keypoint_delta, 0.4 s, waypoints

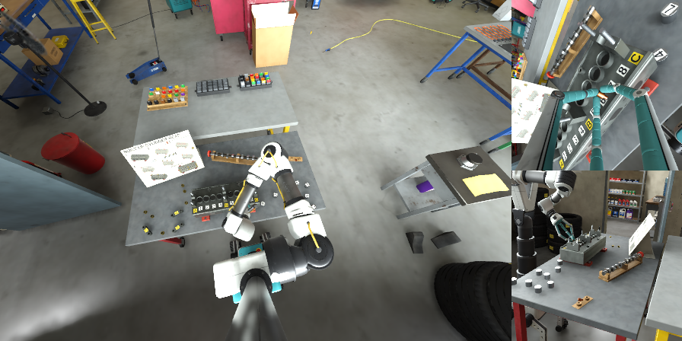R -92 1002 319, -14 69 71, 12 73 -68, 6, tips 0 -2 199, 12 7 199, -11 6 199. Base. Camera 1139, 0 89 46, 100 0 0

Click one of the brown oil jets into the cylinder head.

R501512499501500499500492509t500504499i492496497m508495497 B500500500
